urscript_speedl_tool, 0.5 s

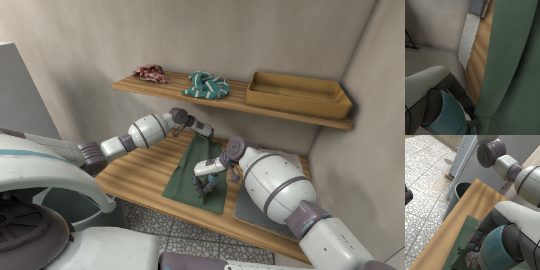R 23 622 511, -2 100 0, -95 -2 33, 0, tips 22 54 150, 30 72 154, 6 69 153. L 46 659 944, 25 75 61, -94 3 35, 0, tips 24 -47 152, 27 -69 154, 9 -56 79. Base. Camera 1504, 1 57 82, 100 -2 0

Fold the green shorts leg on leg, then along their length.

speedl(in_tool([0.003, 0.125, -0.130, 0.00, 0.00, 0.00]), a=5) # right
rq_move(255) # right
set_thumb([0.000, 0.000, 0.000]) # right
set_index([0.000, 0.000, 0.000]) # right
set_middle([0.000, 0.000, 0.000]) # right
speedl(in_tool([-0.040, 0.058, -0.051, 0.00, -0.36, 0.01]), a=5) # left
rq_move(255) # left
set_thumb([0.000, 0.000, 0.000]) # left
set_index([0.000, 0.000, 0.000]) # left
set_middle([0.000, 0.000, 0.000]) # left
set_base([0.000, 0.000, 0.000])
